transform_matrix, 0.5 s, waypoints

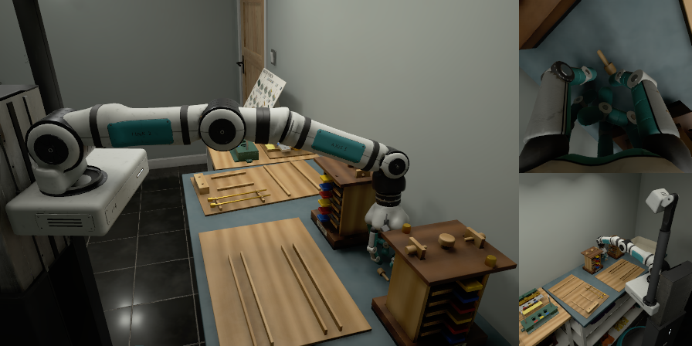R 820 16 37, 5 -17 -98, -29 94 -17, 30, tips 0 -35 147, 21 -7 147, -12 -17 93, 8 -11 123, -21 -7 146. Base. Camera 520 -747 647, -3 90 -44, 100 3 -1
matrix: -0.956 -0.290 0.051 0.820 -0.294 0.941 -0.166 0.016 0.000 -0.173 -0.985 0.037; gripper: 0.030; thumb: 0.000 -0.035 0.147; index: 0.021 -0.007 0.147; middle: -0.012 -0.017 0.093; ring: 0.008 -0.011 0.123; little: -0.021 -0.007 0.146
base: 0.000 0.000 0.000

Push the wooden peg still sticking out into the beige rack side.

matrix: -0.965 -0.257 0.051 0.804 -0.262 0.951 -0.165 -0.006 -0.006 -0.173 -0.985 0.015; thumb: 0.000 -0.034 0.147; middle: -0.012 -0.017 0.094
base: 0.000 -0.001 0.000
